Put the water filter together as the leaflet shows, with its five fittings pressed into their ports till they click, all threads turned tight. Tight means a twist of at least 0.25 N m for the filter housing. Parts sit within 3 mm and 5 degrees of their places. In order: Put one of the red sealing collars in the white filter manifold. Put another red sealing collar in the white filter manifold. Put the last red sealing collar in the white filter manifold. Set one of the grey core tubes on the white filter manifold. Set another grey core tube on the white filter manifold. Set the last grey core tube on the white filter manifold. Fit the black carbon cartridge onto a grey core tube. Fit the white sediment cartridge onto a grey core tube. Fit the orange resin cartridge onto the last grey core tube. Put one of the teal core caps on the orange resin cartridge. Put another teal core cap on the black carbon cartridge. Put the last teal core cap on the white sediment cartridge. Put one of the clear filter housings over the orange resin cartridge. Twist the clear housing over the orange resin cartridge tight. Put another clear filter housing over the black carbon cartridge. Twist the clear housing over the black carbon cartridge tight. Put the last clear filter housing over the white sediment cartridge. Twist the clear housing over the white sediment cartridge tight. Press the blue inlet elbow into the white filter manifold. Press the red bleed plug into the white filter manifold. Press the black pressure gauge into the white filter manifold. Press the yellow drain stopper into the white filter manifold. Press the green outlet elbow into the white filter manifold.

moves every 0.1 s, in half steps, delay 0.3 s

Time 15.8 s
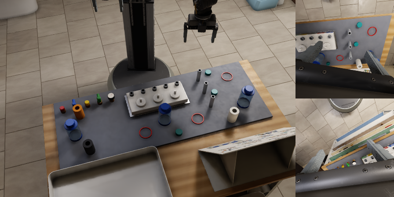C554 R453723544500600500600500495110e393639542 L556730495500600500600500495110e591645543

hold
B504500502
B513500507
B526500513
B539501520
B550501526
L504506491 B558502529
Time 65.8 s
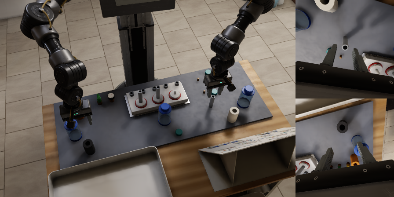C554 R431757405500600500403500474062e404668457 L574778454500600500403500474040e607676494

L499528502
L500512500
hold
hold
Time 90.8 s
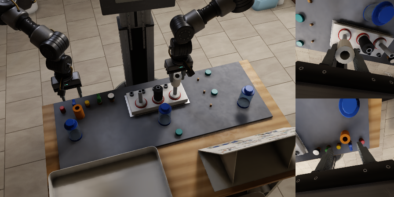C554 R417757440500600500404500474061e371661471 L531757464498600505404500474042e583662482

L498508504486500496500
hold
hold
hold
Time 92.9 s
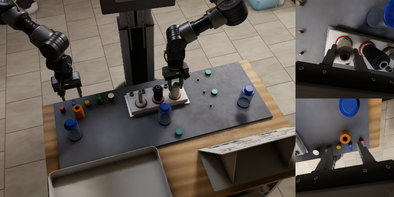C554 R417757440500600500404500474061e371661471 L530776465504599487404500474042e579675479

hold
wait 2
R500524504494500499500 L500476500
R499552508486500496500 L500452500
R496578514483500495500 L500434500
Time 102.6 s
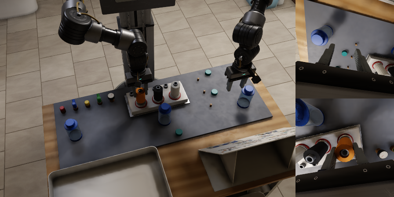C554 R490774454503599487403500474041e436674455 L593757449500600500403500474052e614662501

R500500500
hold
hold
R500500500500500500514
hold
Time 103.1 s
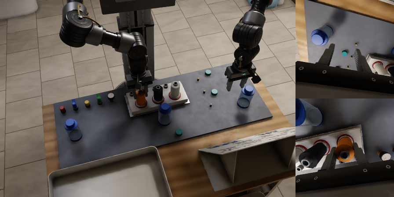C554 R490776454504599486403500474041e437675455 L593757449500600500403500474052e614662501

hold
hold
hold
hold
hold
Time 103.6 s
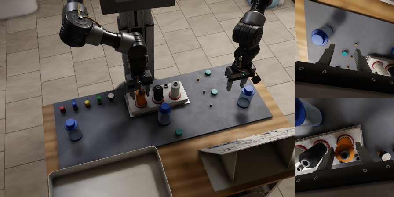C554 R490776454504599486403500474055e437675455 L593757449500600500403500474052e614662501

hold
R499478502 L477506488500494500500
R499454502e497458503 L450514474498488499500
R498436499 L426528461496482498500
R495434498500500500503 L413538455495478498500
R481436489502500501500 L406542450494476499500
R462442481 L404546449495476498500e421536446
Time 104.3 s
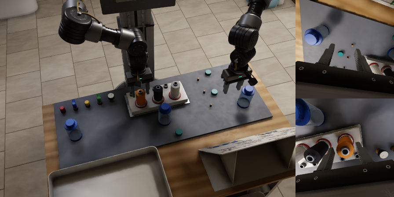C554 R490769454504599486403500474055e436669456 L586760445501600499405501467052e609664496

R434460467504500502500 L408546451495478498500e416536448
R412476457506500501500 L407546453495478498500
R398488449506500501500 L408546451495478498500
R396494448506500501500 L407550453495478498500
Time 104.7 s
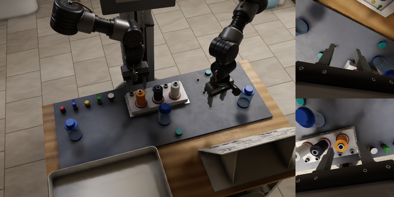C554 R483758451503599487403500474058e428661456 L568769436503600496412500453052e594672486

R396496448505500502500 L408550451495478496500
R398496449505500502500 L412550452495478496500
R397498450505500502500e427494518 L416548457495478496500
R398498449505500502500e433494519 L426546461495480498500
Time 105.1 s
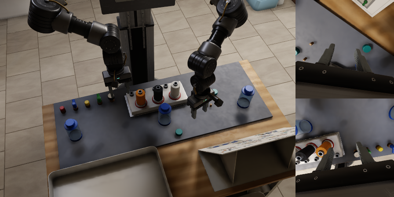C554 R464756441503600491403500474058e408659457 L550778426505600494420500440052e574681478

R396498448e437496518 L443538471495486498500
R400496449504500502500 L465526480496492498500
R400496449505500502500 L484514491
R402494450505500502500 L495506496
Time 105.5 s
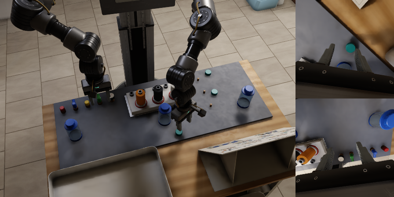C554 R444756431502600495404500474058e395659460 L535787419508599492428500430052e551692476

R405490452504500502500e464512513
R414488458504500502500e471512511
R435484469
R459482480
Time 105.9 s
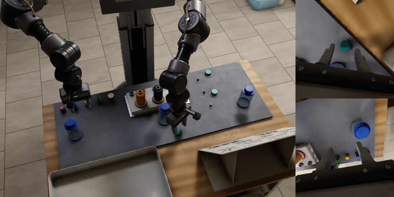C554 R424755421501600498404500473058e386660463 L533789417509599492429500429052e546695477

R482486490
hold
hold
R500500500502500501500
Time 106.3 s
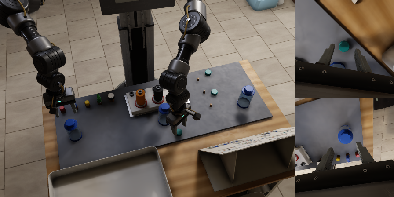C554 R415752416501600499404500474058e383660465 L533789417509599491429500429052e546695476

hold
hold
hold
hold
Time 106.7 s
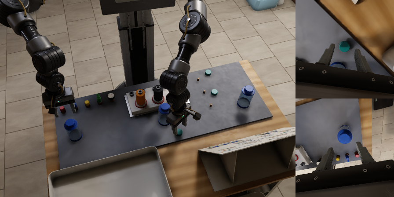C554 R415752416500600500404500473058e384660465 L533789417509599491429500429052e546695476

hold
hold
R502500501
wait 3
L499524502
L499546502
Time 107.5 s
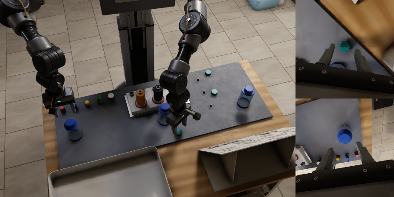C554 R415752416500600500404500473058e384660464 L533789417509599491429500429052e546695476

L497552503
L498534499
L500518500
hold
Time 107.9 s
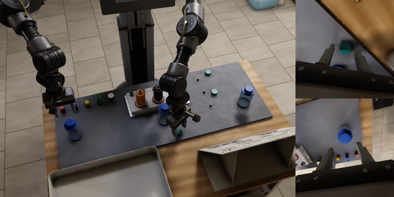C554 R415752416500600500404500473058e384660464 L533795418509599492429500429052e542701478

hold
L500500500500500500460
L500500500500500500460
L500500500500500500460
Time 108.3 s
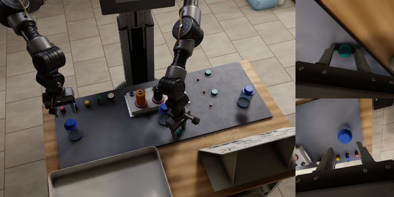C554 R415752416500600500404500473058e384660464 L533798418509599492429500429052e540703479

L500500500500500500460
L500500500500500500465
hold
hold
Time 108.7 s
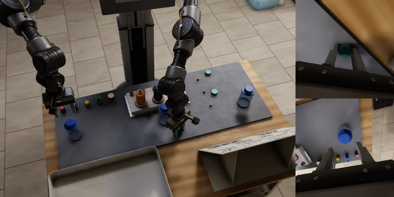C554 R415752416500600500404500473058e384660464 L533798417509599492429500429031e540703479

hold
L502476501
L499450502
L499420502
L492406509500502500500
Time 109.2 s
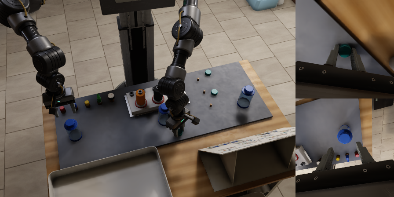C554 R415752416500600500404500473058e384660464 L533797418509599492429500429031e541702478

R499498502 L481396518499506497500e546408490
L467398529497512497500
L453406543495516496500
L443414551493520495500
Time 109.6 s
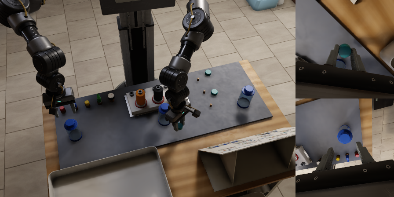C554 R415752416500600500404500473058e384660464 L532782418509599491429500430031e549692476

L431430562492524492500e498428504
L427446566492526492500e479434504
L418462571491528492500e465448504
L415474574490528493500e459468504
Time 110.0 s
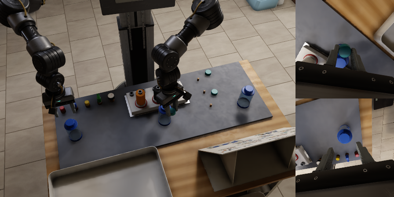C554 R415752416500600500404500473058e384660465 L521763428511598484420499440031e556672475

L412486575490530493500e448480503
L416496572489528495500
L420510568489528495500
L427520562489524495500
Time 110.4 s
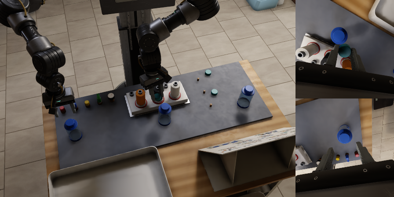C554 R415752416500600500404500473058e384659464 L505757442512596475410500456031e548664476

L448526545493518497500
L468526528496510498500
L489518510
L496508505499502502500
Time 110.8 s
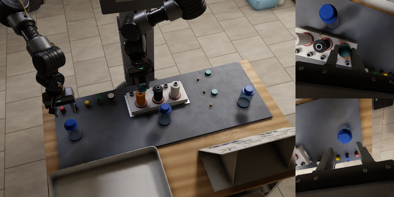C554 R415752416500600500404500473058e384659464 L491760454510594466404500472031e536666477

hold
hold
hold
L502510501
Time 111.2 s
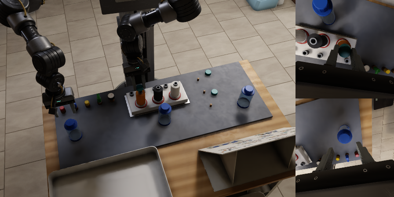C554 R415752416500600500404500473058e384659464 L489763455509593465404500474031e535668477

L502520501
L503520499
L503510499
L502504496
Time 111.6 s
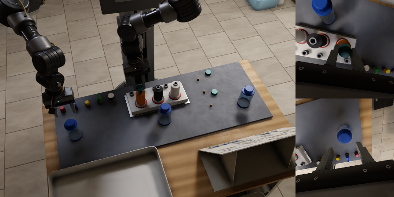C554 R415752416500600500404500473058e384659464 L489764455509593466404500474031e535669477

L502502495
L501500492
L502500495
L502500496502500501500
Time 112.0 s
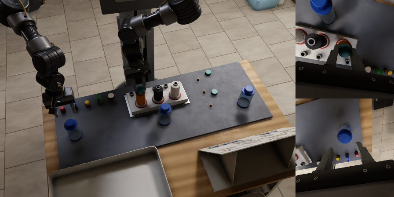C554 R415752416500600500404500473058e384659464 L490766454509593465404500474031e535670477

L500502500504500500500
L499504502512500503500
L498504504519500506500
L499506502525500509500
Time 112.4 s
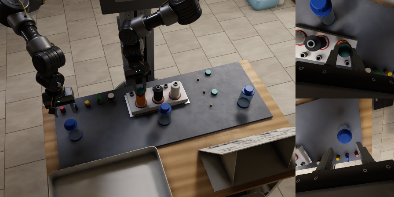C554 R415752416500600500404500473058e384659464 L490766454509594467404500474031e535670477

L502506501525500507500
L502508501522500505500
L499508502517500505500
hold
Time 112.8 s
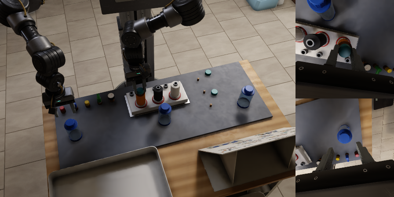C554 R415752416500600500404500473058e384659464 L490767454506597478404500474031e538671476

L500502500504500502500
hold
L502500501
hold
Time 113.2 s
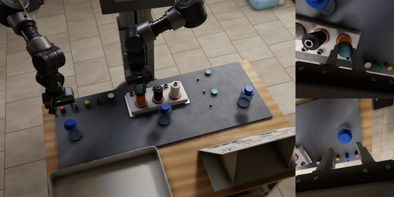C554 R415752416500600500404500473058e384659464 L489768454503599488404500474031e541673476

hold
L500500500500500500514
hold
hold
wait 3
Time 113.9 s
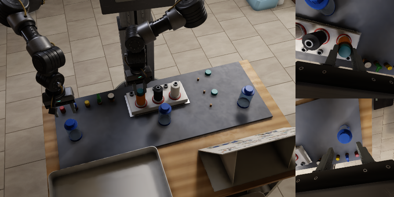C554 R415752416500600500404500473058e384659464 L490768454503599488404500474040e541673476

L501476503
L507454503
L536444507500496500500
L572456516503492499507e566452503
L604474522504488500500e594458504
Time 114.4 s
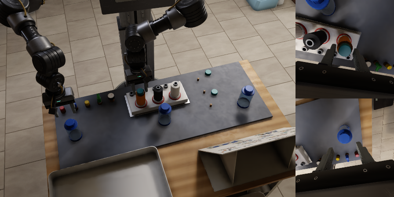C554 R415752416500600500404500473058e384659464 L490766454503599488404500474045e541673476

L616488525505488502500e608474508
L620500526505488502500
L619506528505488502500
L617510527506486501500
